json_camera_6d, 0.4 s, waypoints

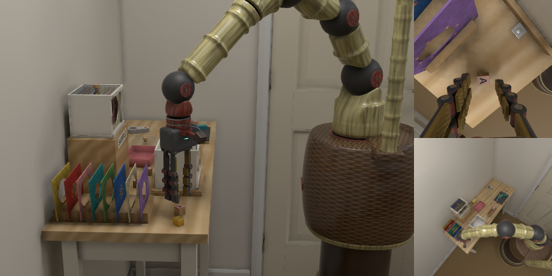R -73 140 1370, -1 96 29, 68 -21 70, 40. Camera 594, 1 -96 -29
{"arm": {"position": [-0.073, 0.140, 1.370], "rotation": [-0.734, -0.200, 0.649, 0.679, -0.207, 0.704], "gripper": 0.040}}

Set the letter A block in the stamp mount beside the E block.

{"arm": {"position": [-0.073, 0.174, 1.380], "rotation": [-0.733, -0.200, 0.650, 0.680, -0.209, 0.703], "gripper": 0.017}}
